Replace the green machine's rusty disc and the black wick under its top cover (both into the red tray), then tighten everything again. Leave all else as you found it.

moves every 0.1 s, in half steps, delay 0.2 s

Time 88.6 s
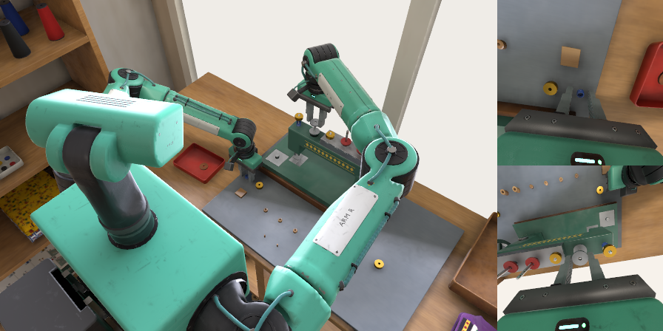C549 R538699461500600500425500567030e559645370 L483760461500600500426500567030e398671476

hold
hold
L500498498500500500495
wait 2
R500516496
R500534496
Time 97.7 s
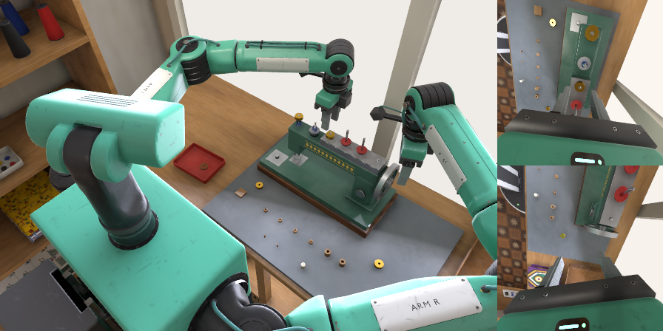C549 R583685401500600500531500595067e593637309 L548695452499600500570500571038e455643462

L494524499
L498518500
L498510500
L498502500500510500500
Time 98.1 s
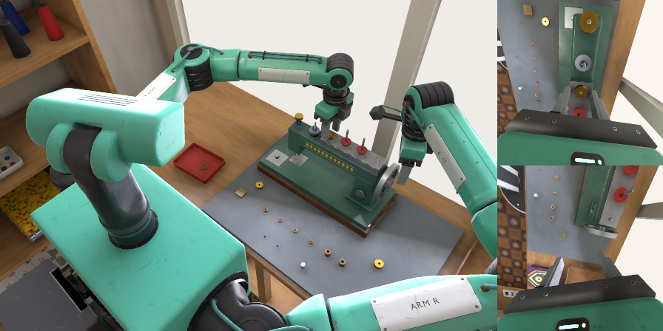C549 R582684401500600500531500595067e593637309 L547701452500600500573500569038e454646463

L496500498500530500500
L496498498500542500500
L496498498500540500500
L498498500500530500500e507496495
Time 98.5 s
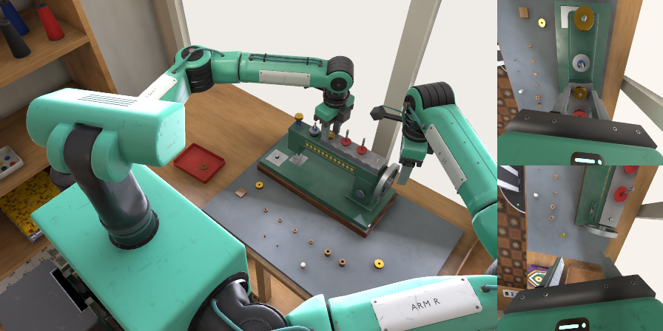C549 R583684401500600500532500595067e593637309 L548703452500600500579500562038e455647463

Re498494504
hold
hold
L496500498500500500462
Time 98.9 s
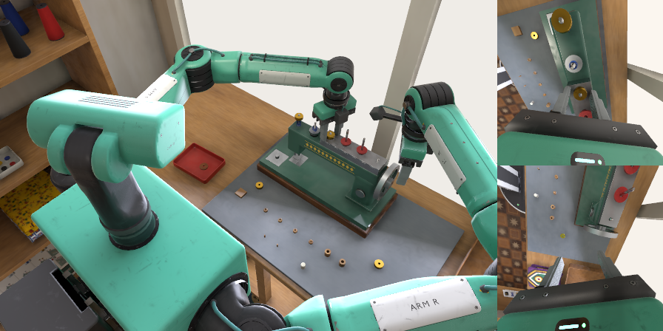C549 R583685401500600500531500595067e593637309 L548703452500600500590500543038e455647463

hold
hold
hold
hold
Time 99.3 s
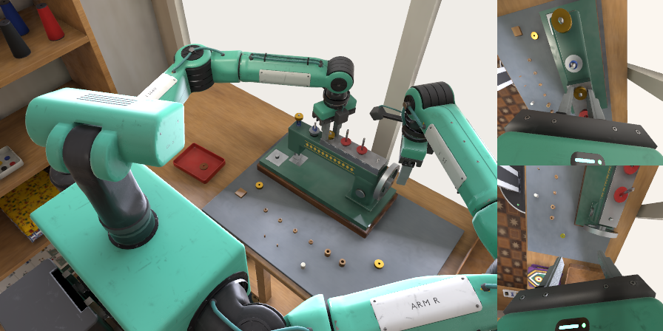C549 R583684401500600500531500595067e593636308 L548703452500600500590500543023e455646463

hold
L496498500500466500500
L496498500500430500500
L496498500500404500500
L496498500500394500500
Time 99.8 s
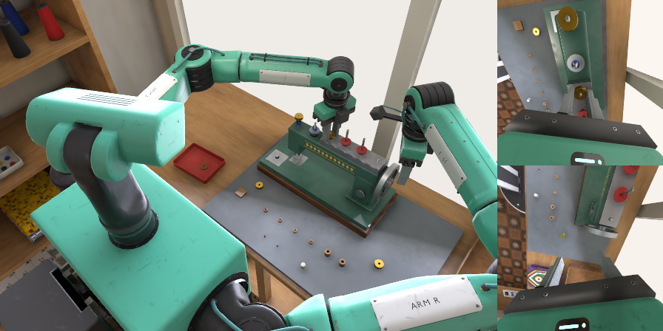C549 R583684401500600500531500595067e593636309 L548703452500600500583500556023e455646463

L496496498502388500500e502498498
L496496498502386500500
L496496498502386500500e507490495
L496498498500388500500
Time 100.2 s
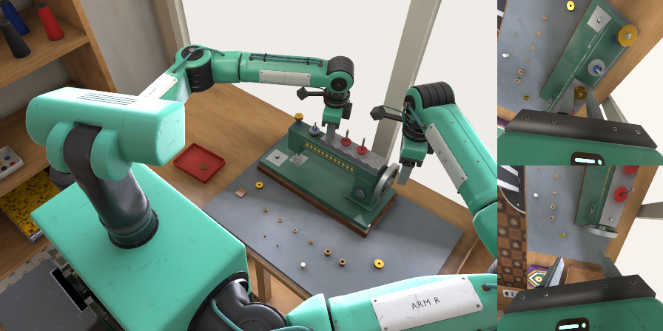C549 R583684401500600500532500595067e593636308 L548703452500600500521500598023e455647463

L496498498502388500500
L496496498502386500500e505494495
L496496498500386500500
L496496498500386500500
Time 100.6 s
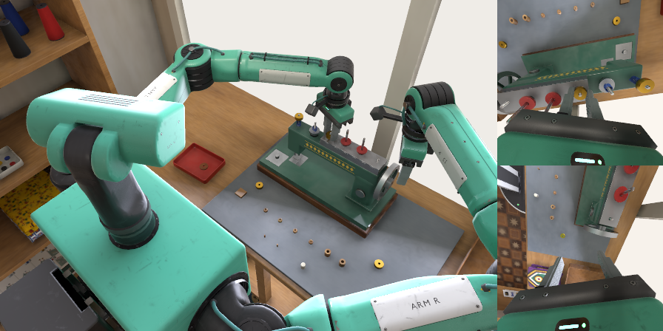C549 R583684401500600500532500595067e593636308 L548703452500600500444500583023e455646463

L496496498502388500500e504496498
L496496498502386500500
L496496498500386500500e507490495
L496496498500386500500
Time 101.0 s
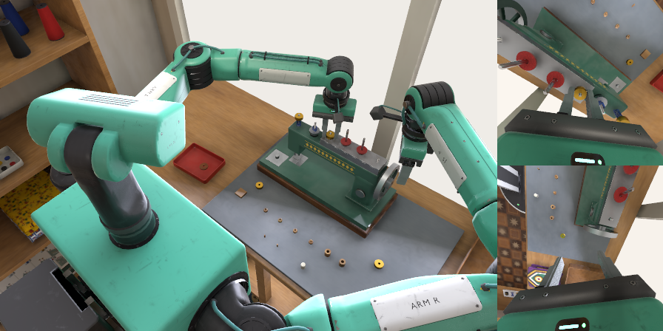C549 R583684401500600500531500595067e593636309 L548703452500600500401500517023e455644463

L496496498500386500500
L496496498500390500500e509492495
L496496498502406500500
L498496498502430500511
